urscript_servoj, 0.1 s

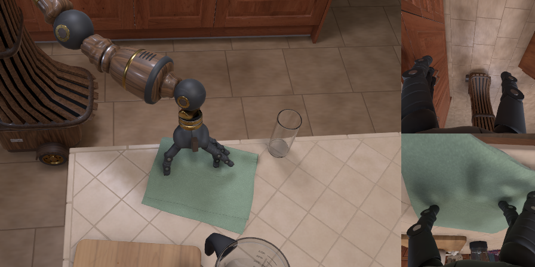R joints 44 44 37 15 -79 -38, 558 -760 907, 3 -32 -95, 99 11 0, 117, tips 0 -68 145, 23 103 129, 0 67 146, -23 102 129. L joints 51 0 60 0 -111 90, 698 237 974, 0 0 -100, 0 -100 0, 126, tips 0 76 145, 23 -74 147, 0 -74 147, -23 -74 147. Torso joints 800. Camera 449 -1381 2036, 11 54 -84, 99 -10 6
servoj([0.7742, 0.7649, 0.6513, 0.2643, -1.3787, -0.6692]) # right
rq_move(19) # right
set_thumb([0.000, -0.068, 0.145]) # right
set_index([0.023, 0.103, 0.129]) # right
set_middle([0.000, 0.067, 0.146]) # right
set_ring([-0.023, 0.102, 0.129]) # right
servoj([0.8931, 0.0001, 1.0503, 0.0000, -1.9435, 1.5703]) # left
rq_move(0) # left
set_thumb([0.000, 0.076, 0.145]) # left
set_index([0.023, -0.074, 0.147]) # left
set_middle([0.000, -0.074, 0.147]) # left
set_ring([-0.023, -0.074, 0.147]) # left
set_torso([0.800])

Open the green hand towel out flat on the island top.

servoj([0.8117, 0.7583, 0.5930, 0.2466, -1.4182, -0.5080]) # right
rq_move(26) # right
set_thumb([0.000, -0.066, 0.145]) # right
set_middle([0.000, 0.066, 0.147]) # right
set_ring([-0.023, 0.103, 0.128]) # right
servoj([0.8951, -0.0019, 1.0474, -0.0025, -1.9432, 1.5711]) # left
